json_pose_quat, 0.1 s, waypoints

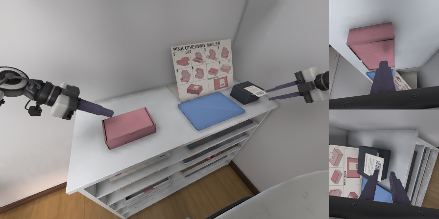R 414 -712 98, 67 3 -75, -75 -3 -67, 30. L 554 41 114, 4 -71 -70, 100 5 0, 0. Base. Head -22 42. Camera 147 -31 450, 69 -28 -67, -37 -93 0
{"right": {"position": [0.414, -0.712, 0.098], "rotation": [0.257, -0.673, 0.648, -0.247], "gripper": 0.030}, "left": {"position": [0.554, 0.041, 0.114], "rotation": [0.279, 0.635, 0.670, -0.264], "gripper": 0.000}, "base": [0.000, 0.000, 0.000], "head": [-0.384, 0.734]}

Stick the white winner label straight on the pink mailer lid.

{"right": {"position": [0.431, -0.713, 0.087]}, "left": {"position": [0.555, 0.041, 0.114]}, "head": [-0.381, 0.734]}
